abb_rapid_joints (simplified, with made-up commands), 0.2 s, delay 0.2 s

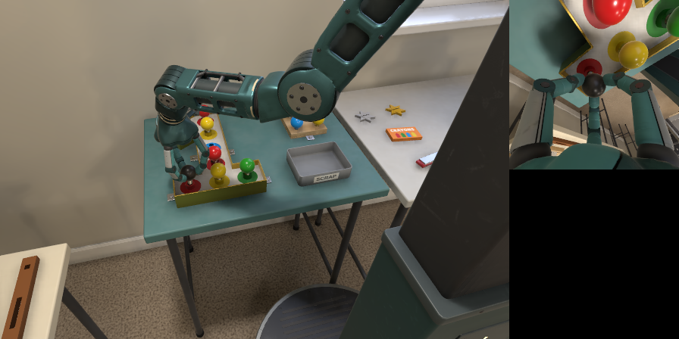R joints -53 21 65 -17 -60 -145, 352 340 85, -16 -8 -98, -90 -40 17, 32, tips 0 -25 152, 21 12 152, -20 12 152. Torso joints 794. Base. Camera -258 323 637, 71 -18 -68, -25 -97 -1
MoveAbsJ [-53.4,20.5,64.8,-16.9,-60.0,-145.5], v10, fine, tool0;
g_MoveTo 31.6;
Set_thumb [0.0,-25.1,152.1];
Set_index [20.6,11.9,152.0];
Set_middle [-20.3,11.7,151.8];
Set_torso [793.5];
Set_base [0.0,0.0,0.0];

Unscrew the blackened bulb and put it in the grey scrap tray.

MoveAbsJ [-53.0,20.2,66.0,-14.5,-59.4,-150.1], v50, fine, tool0;
g_MoveTo 17.2;
Set_thumb [0.0,-10.0,145.0];
Set_index [2.7,0.0,142.5];
Set_middle [-3.3,0.7,142.9];
